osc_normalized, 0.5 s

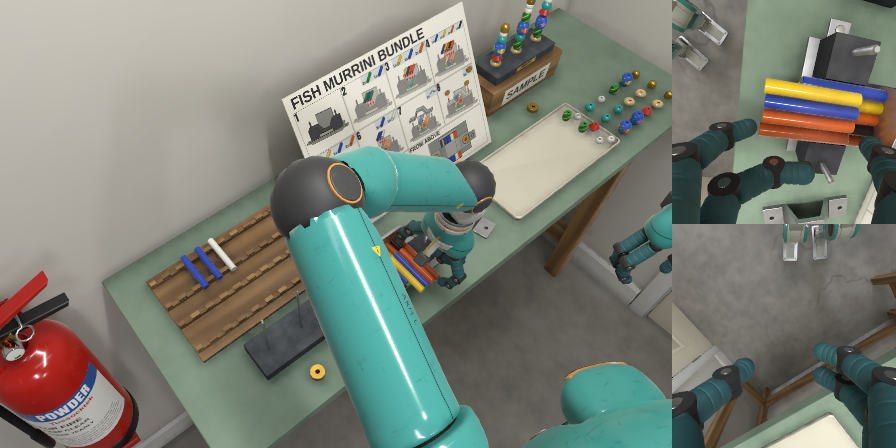R 362 -158 166, 0 0 -100, 0 100 0, 50, tips 0 -34 146, 12 33 147, -12 33 147. L 459 138 71, 7 6 -100, 77 63 9, 65, tips 0 74 145, 12 -31 147, -12 15 123. Base. Camera -33 358 933, 57 -6 -82, -11 -99 0

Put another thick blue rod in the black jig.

[0.000, 0.000, 0.000, 0.000, 0.000, 0.000, 0.21, 0.000, 0.000, 0.000, 0.000, 0.000, 0.000, 0.000, 0.000, 0.000, 0.007, 0.048, 0.031, 0.173, -0.271, 0.002, 0.00, 0.000, 0.000, 0.000, 0.000, 0.000, 0.000, 0.000, 0.000, 0.000, 0.000, 0.000, 0.000]
